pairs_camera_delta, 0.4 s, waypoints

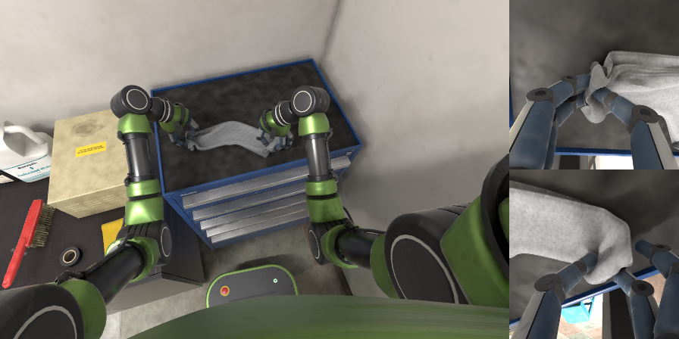R 48 -81 800, -9 45 89, 98 20 -1, 20, tips 0 -4 147, 12 55 146, -12 11 149. L -219 -101 811, 11 41 90, 90 -43 9, 0, tips 0 7 145, 12 -10 147, -12 -10 147. Base. Camera 1311, 0 -46 -89

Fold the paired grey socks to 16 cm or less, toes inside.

R: position x=-4 y=-10 z=-19 rotation rx=+0.0 ry=-0.1 rz=+0.1 grip=-20 thumb thumb_x=+0 thumb_y=+21 thumb_z=-12 index index_x=+0 index_y=-18 index_z=+0 middle middle_x=+0 middle_y=-19 middle_z=-9 | L: position x=+4 y=-9 z=-19 thumb thumb_x=+0 thumb_y=-24 thumb_z=-14 index index_x=+0 index_y=+19 index_z=-9 middle middle_x=+0 middle_y=+20 middle_z=-10 | base forward=+0 left=+0 turn_left=+0.0
